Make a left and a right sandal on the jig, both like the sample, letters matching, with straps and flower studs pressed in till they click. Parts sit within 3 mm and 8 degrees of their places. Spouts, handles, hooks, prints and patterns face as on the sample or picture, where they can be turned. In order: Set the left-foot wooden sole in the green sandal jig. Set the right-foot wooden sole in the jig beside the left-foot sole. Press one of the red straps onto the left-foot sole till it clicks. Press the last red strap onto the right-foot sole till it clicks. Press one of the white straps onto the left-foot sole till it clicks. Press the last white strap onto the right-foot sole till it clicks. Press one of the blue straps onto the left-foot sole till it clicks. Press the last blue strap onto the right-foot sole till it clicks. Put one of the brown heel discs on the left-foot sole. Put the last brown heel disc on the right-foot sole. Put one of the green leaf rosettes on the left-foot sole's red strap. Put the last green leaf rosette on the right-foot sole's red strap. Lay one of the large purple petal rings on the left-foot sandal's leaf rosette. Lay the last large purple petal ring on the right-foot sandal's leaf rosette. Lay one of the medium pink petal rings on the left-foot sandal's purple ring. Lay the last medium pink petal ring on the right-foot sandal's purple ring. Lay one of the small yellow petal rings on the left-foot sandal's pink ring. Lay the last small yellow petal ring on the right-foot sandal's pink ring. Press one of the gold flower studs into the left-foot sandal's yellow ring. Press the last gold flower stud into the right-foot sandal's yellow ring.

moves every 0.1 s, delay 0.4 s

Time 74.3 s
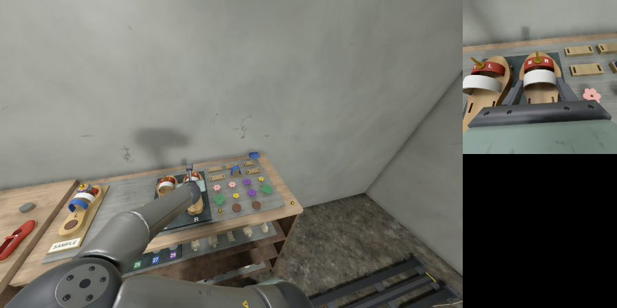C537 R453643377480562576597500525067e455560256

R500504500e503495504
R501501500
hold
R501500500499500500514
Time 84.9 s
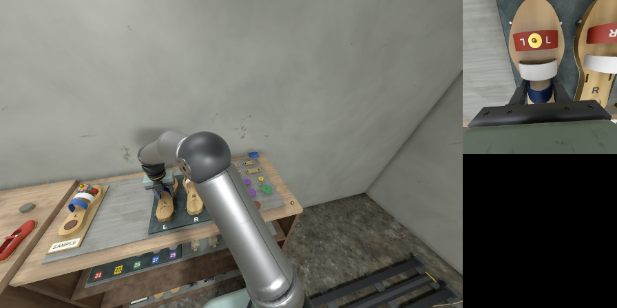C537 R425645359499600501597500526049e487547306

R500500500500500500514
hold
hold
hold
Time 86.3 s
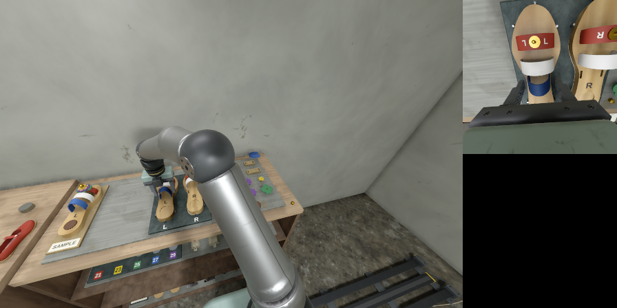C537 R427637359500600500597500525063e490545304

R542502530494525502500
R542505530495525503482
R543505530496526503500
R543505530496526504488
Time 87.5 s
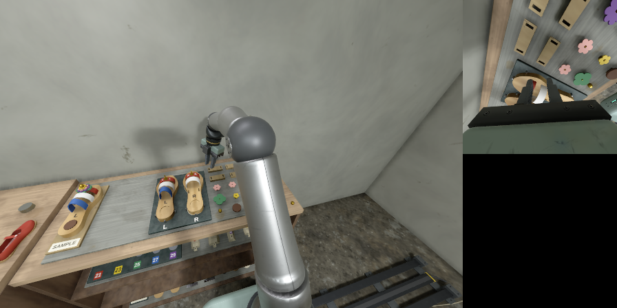C537 R475628394479597493571510430028e510543315

R542505533501525505500
R542505533502525505500
R543504533502525505500
R544505534503525505500
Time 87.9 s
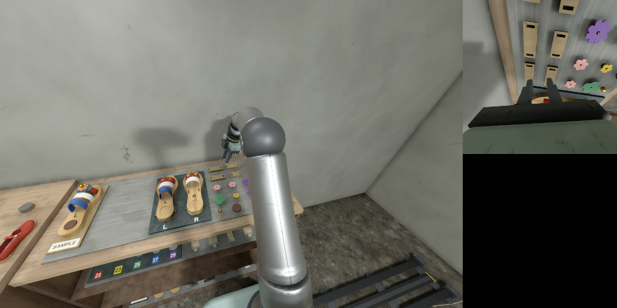C537 R494631408469595501538513409028e518547322

R544507533503525505500
R543509532503524505500
R536515527503520504500
R527521521502516503500
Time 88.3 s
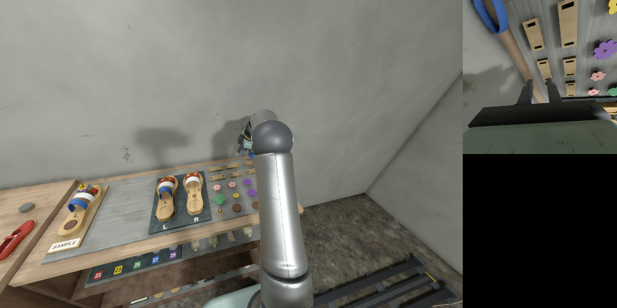C537 R513633422465592515500516401028e525551328

R516521512501510502500
R507518505501504501500
R502509501
R500503500
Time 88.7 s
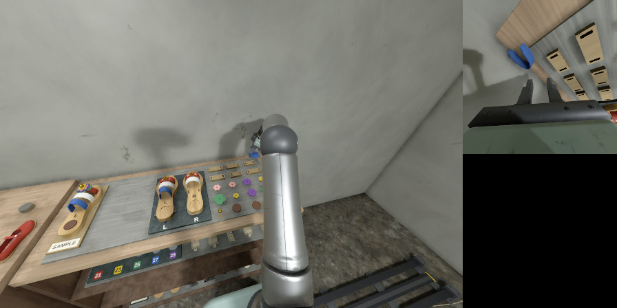C537 R531637436466589531465518408028e531558334

hold
hold
hold
R498505503
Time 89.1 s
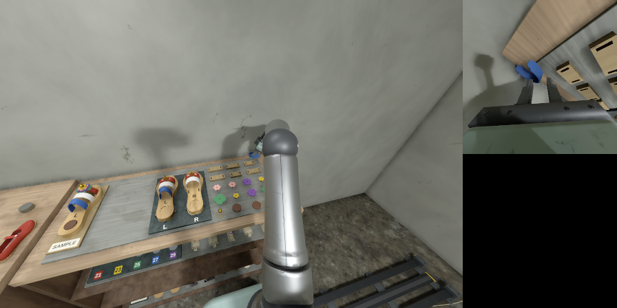C537 R535644439467588535456519412028e533561337

R496510505
R494514506
R494514505500500499500
R496512505
R497508504
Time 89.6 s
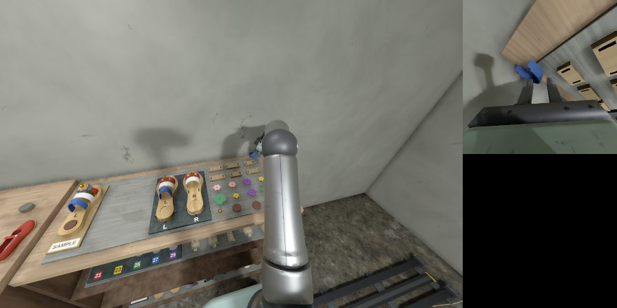C537 R535646440468588535456519412028e533562337

R499504502
hold
R500500500500500500472
hold
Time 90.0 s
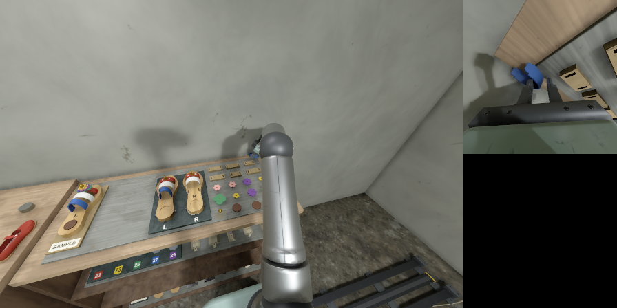C537 R533651442468588535456519412028e532566340

hold
hold
hold
hold
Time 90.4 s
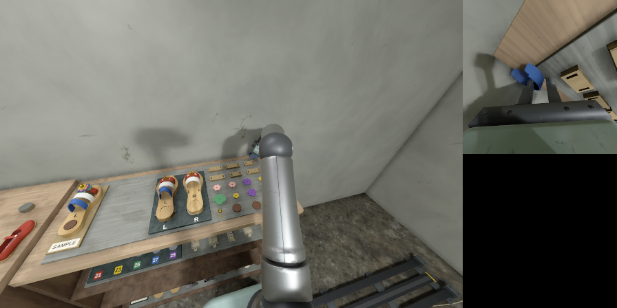C537 R532652443468588535456519412010e532566340

R500494500
R500486500
R500477500
R499472499
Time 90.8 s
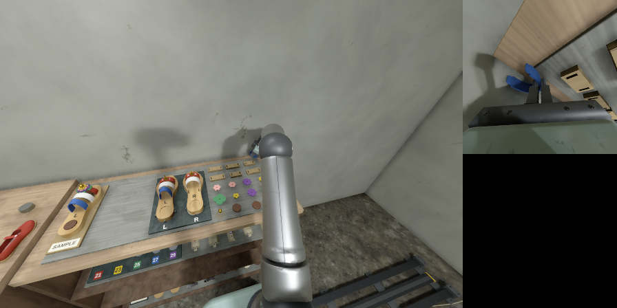C537 R532652443468588535456519412004e532566340

R495472494500501501500
R489475488499502501500
R479481477498503501500
R470488467498504501500
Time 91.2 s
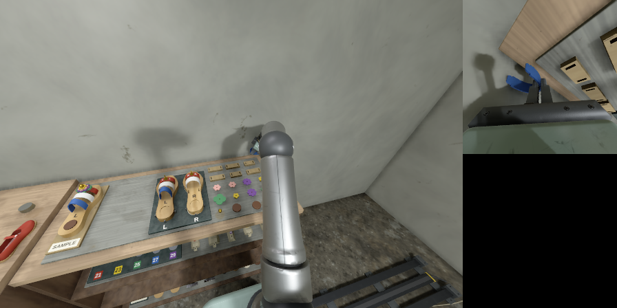C537 R532645443468588535456519412004e532564339

R465494461498504501500
R464498461498505501500
R465500461497505502500
R465500460497505502500
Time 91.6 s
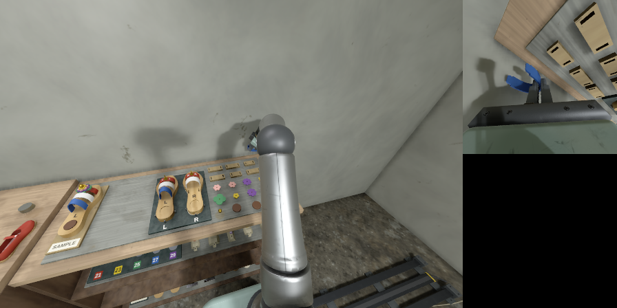C537 R525635435468588535453517414004e528556332

R464500460497505501500
R464499460497505501500
R464499461498504502500
R464500461498504502500
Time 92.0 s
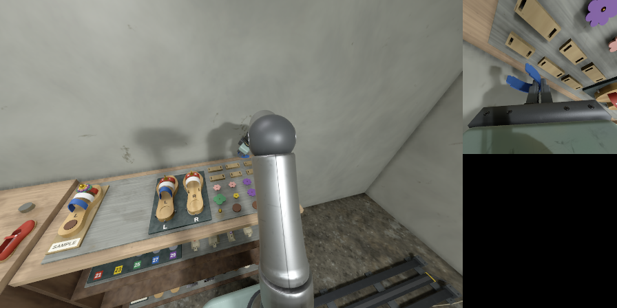C537 R510634418469588535446513417004e521544318

R464500461497505501500
R465499461497505501500
R465499461498505502500
R464500460498505502500
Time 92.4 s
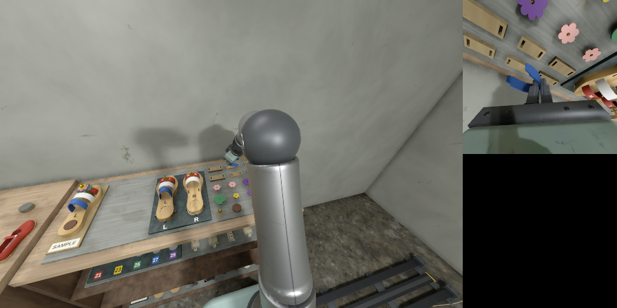C537 R494634400469589534440510421004e516536304

R464500460497505501500
R464500461497504501500
R464500461498505502500
R465502461498505502500
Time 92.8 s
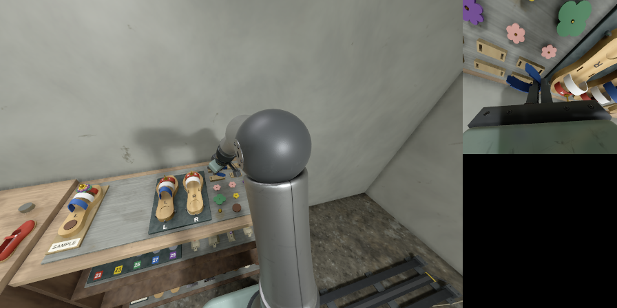C537 R478634383470589534433506426004e513531292

R469507465497504501500
R473512471498504501500
R482514481
R492514490499501501500
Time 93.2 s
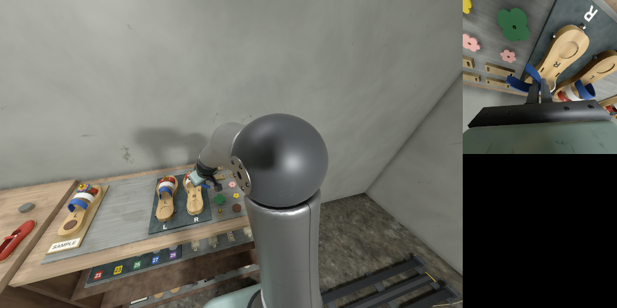C537 R462634365470590533428501431004e512528281

R498509498
hold
R500500500
hold
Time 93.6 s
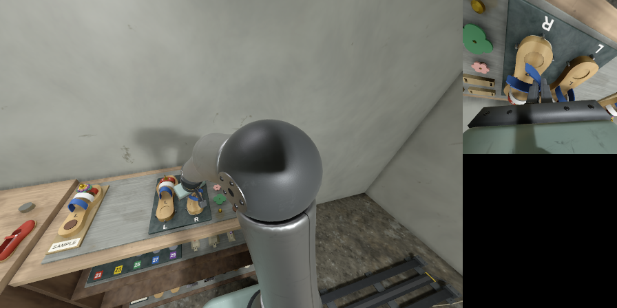C537 R453639355471590532425499434004e509528278

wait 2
R500503500500499499500
R500507500500498499500
R500508500
R500506500500499500500
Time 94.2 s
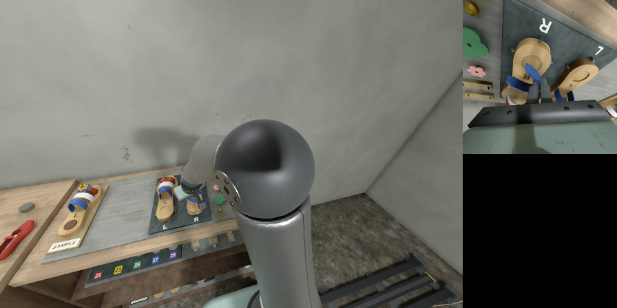C537 R452640354470590532425498434004e508528279

hold
R501501500500500500513
hold
hold
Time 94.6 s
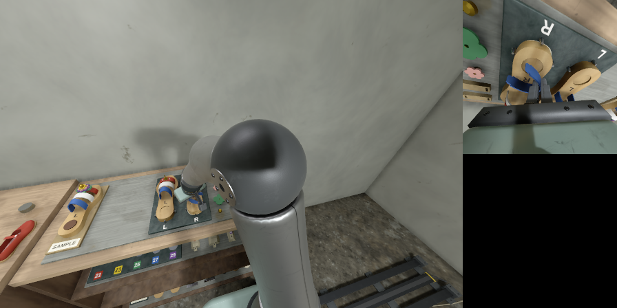C537 R452643354470590531426499433004e507529280

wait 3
R499492500500498500500
R499484500500495500500
R499480499501487501500
R498482499501478502500
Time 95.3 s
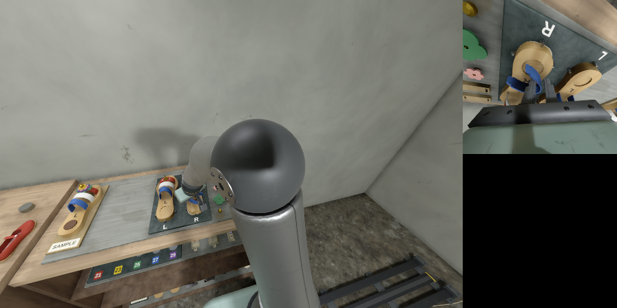C537 R452643354470590531426499432017e507529280

R499488499501470502500
R498495498501466502516
R498498498501464502500
R499499498500462502520
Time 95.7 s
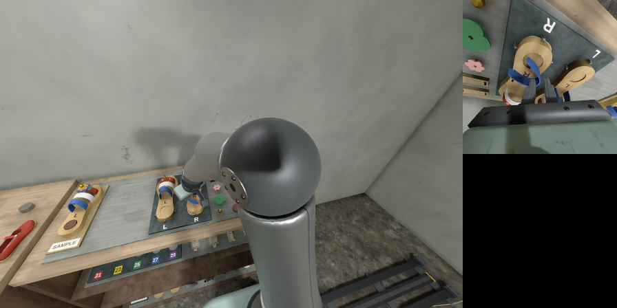C537 R452638354467590528434499425017e511528279

R499499498500462503500
R500499497500462503516
R501499496499462503500
R502499497499462503500
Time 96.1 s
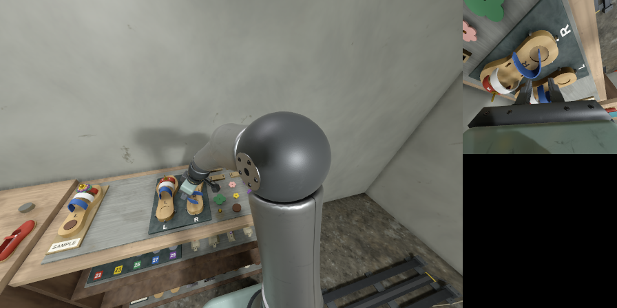C537 R451634353455589510476499403033e514528284

R503500498499463502500
R503499497499463502500
R504499498498463502500
R505499498497462501500
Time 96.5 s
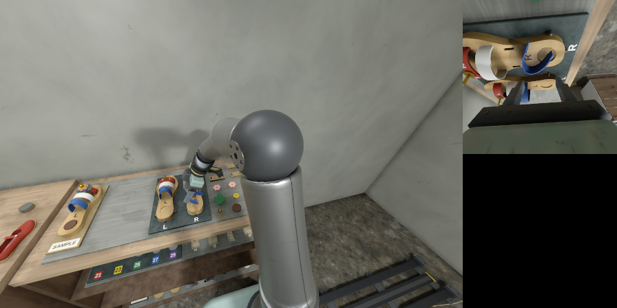C537 R451634352453587482534499406065e511532295

R505500499497463501500
R504500499498463501500
R505499500498463501500e482516514
R506499501497463500500
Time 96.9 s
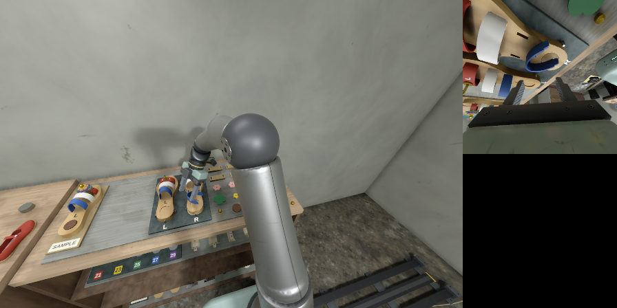C537 R453633351468585457579499439065e507539306

R506499501497463499500
R506499502498463499500
R505499503498462499500
R506500504498462499500
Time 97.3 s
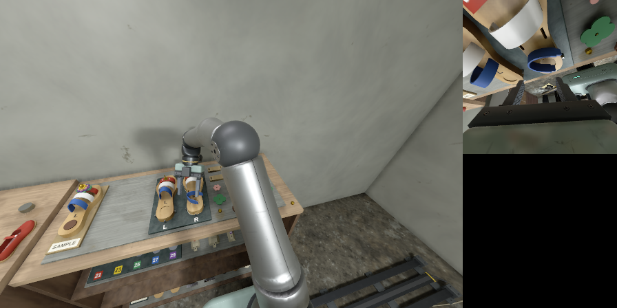C537 R455633351496583444600499492065e501546314

R506500505498463498500
R505499505498463498500
R504501506498464498500
R503504506499467498500
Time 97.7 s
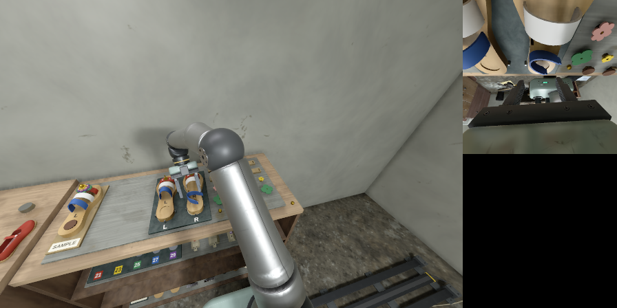C537 R458632352529580448588499547065e494552317

R502509504499477498500
R501512502499487499500
R500515501500494500500
R500515500
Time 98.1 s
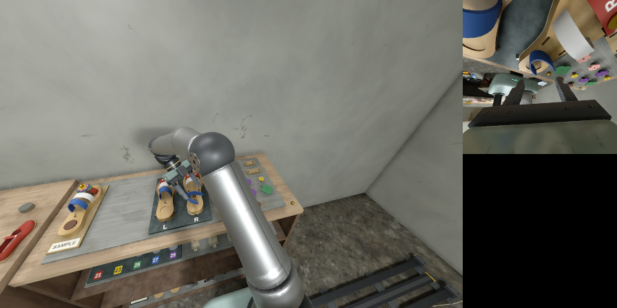C537 R460633354555578469549499587065e489552315

R500515500
R500513500
R500508500
R500502500500500500468
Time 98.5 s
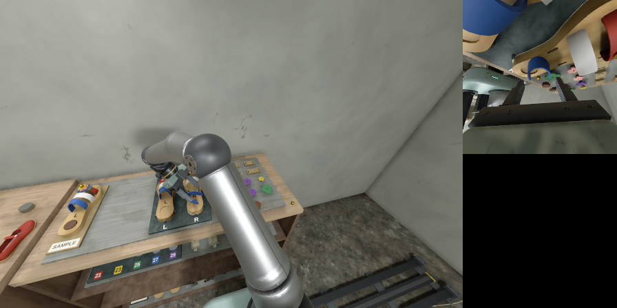C537 R461637355562576483526500596065e487553314

hold
hold
hold
hold
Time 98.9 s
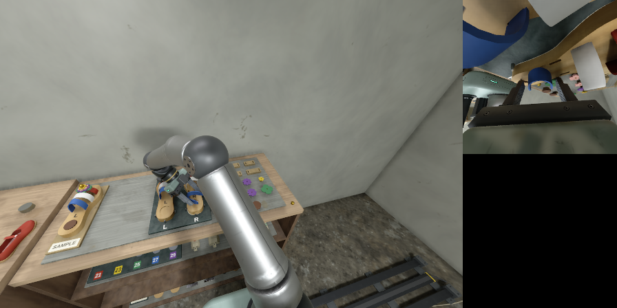C537 R461643355562576483526500596065e486555315

hold
R500494500
R500487500
R500483500501501502500
R499483501502503504500
R498489501505508511500
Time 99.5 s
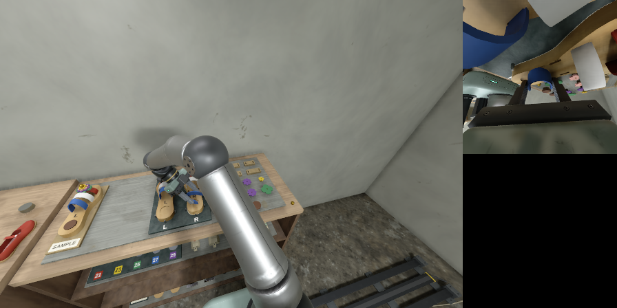C537 R460643355562576483526500596049e486555315

R496496502509514518500
R495499504512517523500
R493501505514518526500
R493501506516519526500
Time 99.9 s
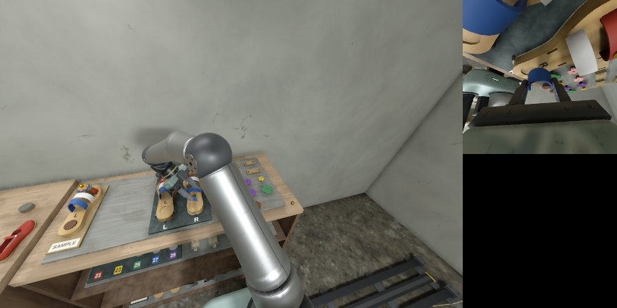C537 R460636355560579483528499596049e488551313

R494501507517519525500
R494500508519519523500
R496499509521519522500
R496498510524519520500
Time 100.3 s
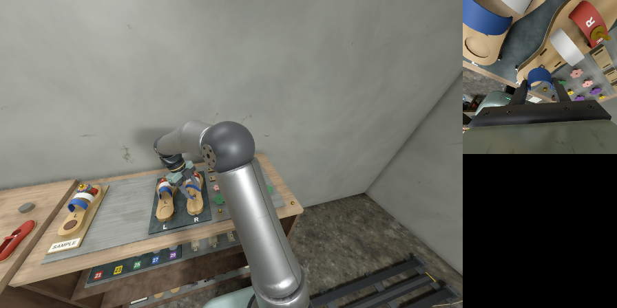C537 R458635357527595488551496586049e500541306

R498497511524518517500
R498497508519514512500
R498498506514510508500
R499498505512508506500
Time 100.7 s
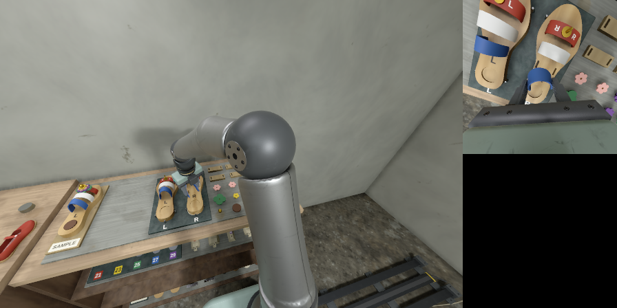C537 R456636360492599513575497566049e511532293

R500498505512508505500
R500498504511508505500
R499500503510507505500
R500502503508506504500
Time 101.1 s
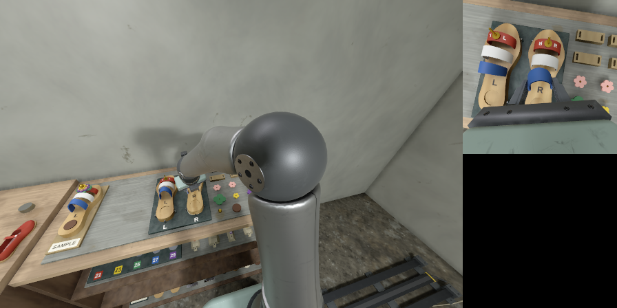C537 R455635364480587544588496547049e513528283

R500502503508506503500
R501501503508506503500
R500501503508506504500
R500506503507505504500
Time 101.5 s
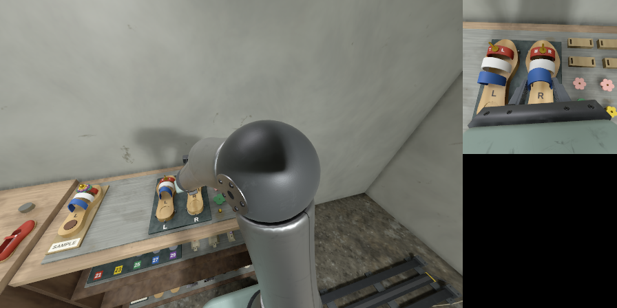C537 R455634365479577560593497536049e507528277

R500510502505504503500
R500509501503502502500
hold
hold
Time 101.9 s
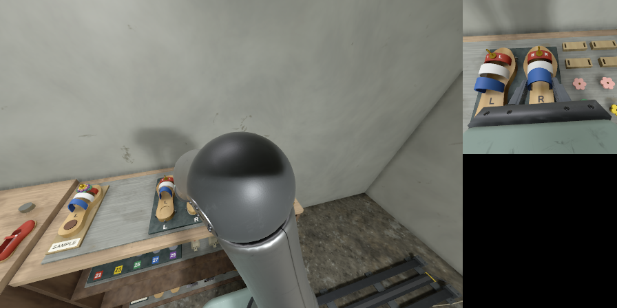C537 R455635367481569570596498528049e502529274

hold
hold
R500504500
R500508500500499500500
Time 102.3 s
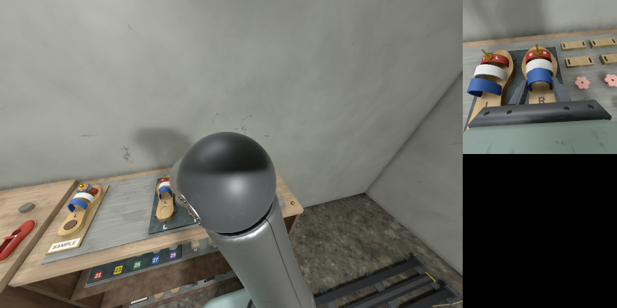C537 R455639367482565574597499524049e499531276

R500511500
R500512500
R500513500
R500514500
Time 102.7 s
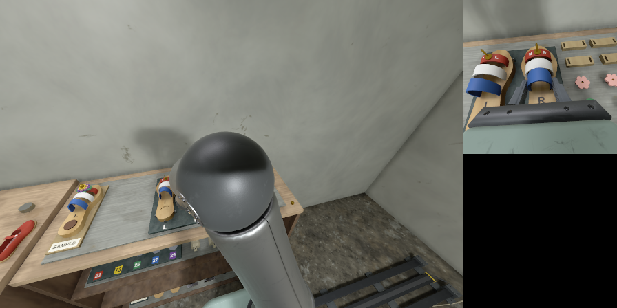C537 R455640367482565574597499525049e498531277

R500515500
hold
R500514500
hold
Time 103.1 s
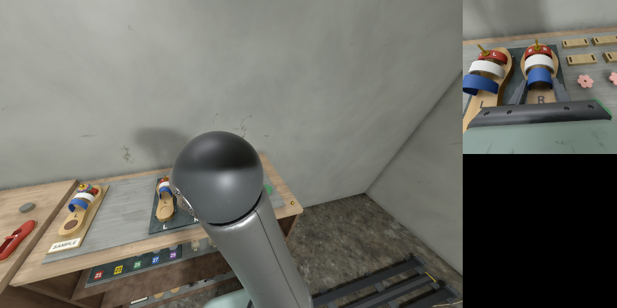C537 R455643368481563575597500525049e496532280

hold
R500511500
R500507500
R500504500
R500501500
hold
R500501500499500499513
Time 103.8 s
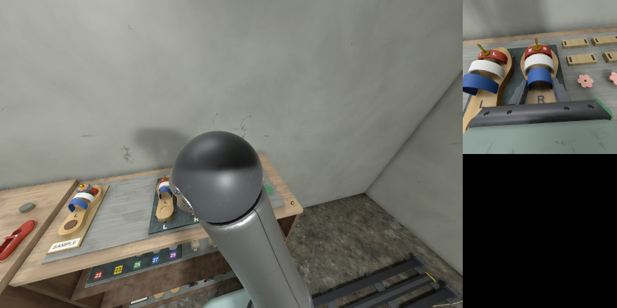C537 R455643367481563576597500525049e496532280

hold
hold
hold
R500500500
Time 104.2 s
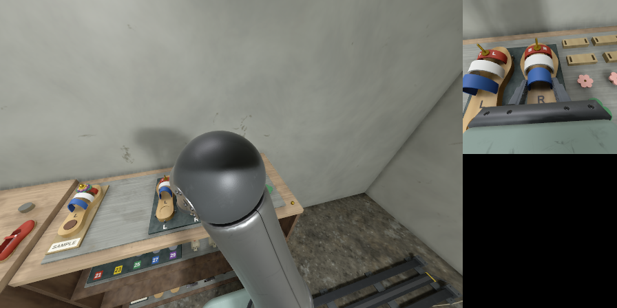C537 R455642367481564575597499525049e497532279

hold
hold
R500492500
R501483500499500500500
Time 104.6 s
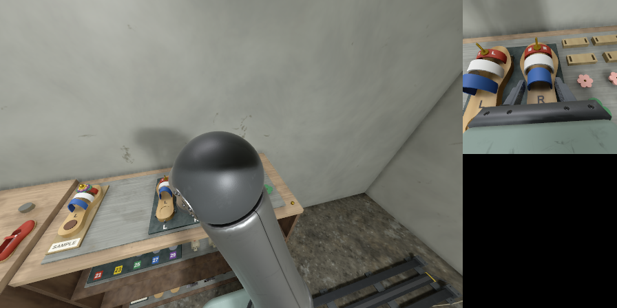C537 R455643367482564574597499525062e496532279

R505474498498500500500
R508469497496500499500
R513472496494500498500
R518483494491500498500
R522490492490500497497
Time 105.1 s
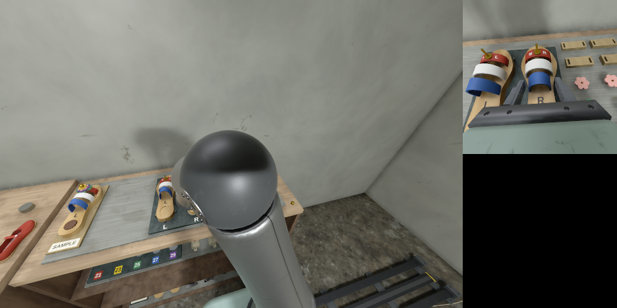C537 R456638367482565574597499525062e499531277

R525496491488500496500
R528503489486500496500
R531508488485500496500
R535509486483500496500
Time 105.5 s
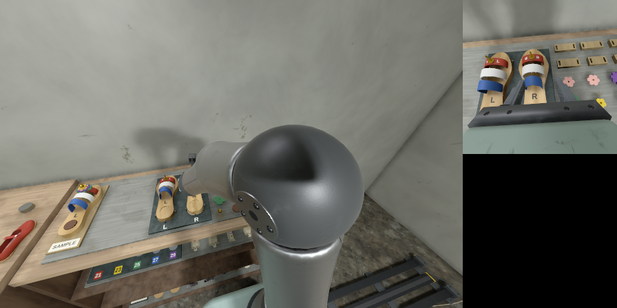C537 R462627365483573566597499525062e513526271

R536510485481500496495
R536510485481500495500
R536510485482500495500
R538510485482500495500
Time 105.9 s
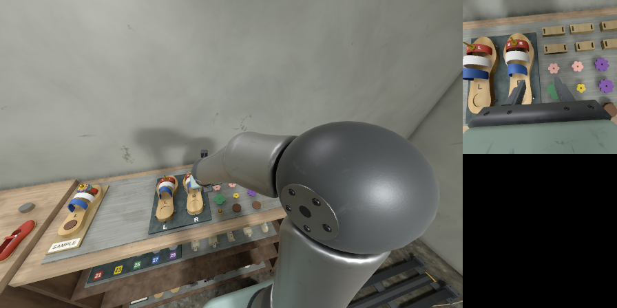C537 R476629360488586550597499525059e522525270

R537512485482500496500
R533517486483500496500
R527520489486500496500
R517521494492500498500
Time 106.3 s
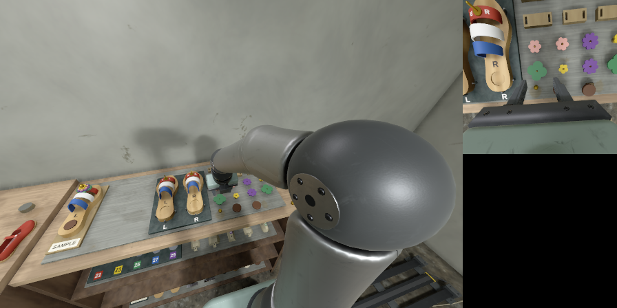C537 R492633353494597524597499525054e525525270

R508517497497500499500e493503513
R503509499499500499500
hold
R499500500
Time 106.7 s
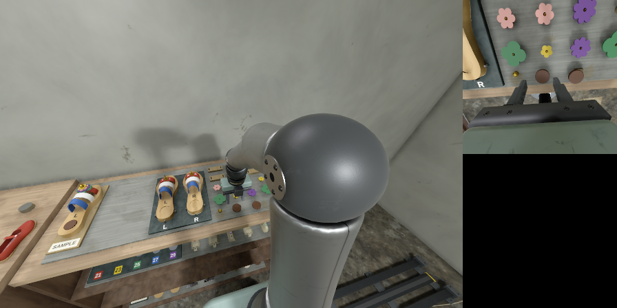C537 R505640348499600502597500525054e521526276

hold
hold
R499504500
R499509500
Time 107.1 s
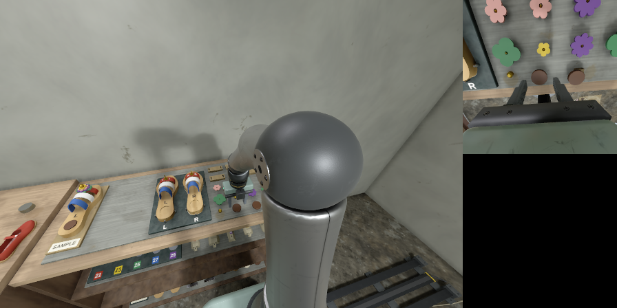C537 R506644348500600500597500525054e519527280

R499513500
R500513499
R500511500
R500508500
R500504500
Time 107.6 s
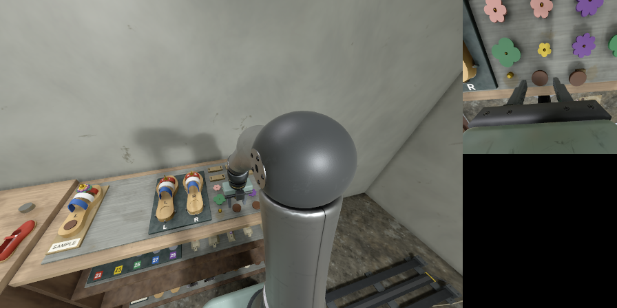C537 R506646348500600500597500525054e517527281

R500501500
hold
R500500500500500500468
hold
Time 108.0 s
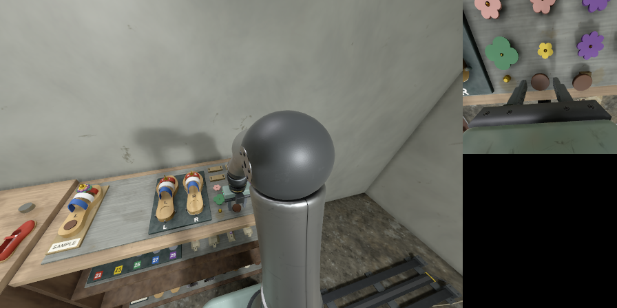C537 R506651348500600500597500525054e515528284

hold
hold
hold
hold
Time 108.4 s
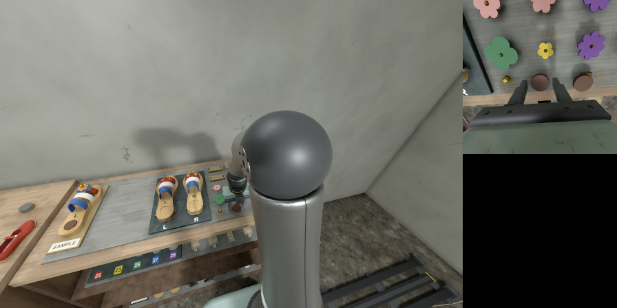C537 R506651348500600500597500525039e515528284

R500500500500500500517
hold
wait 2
R500496500
R500490500
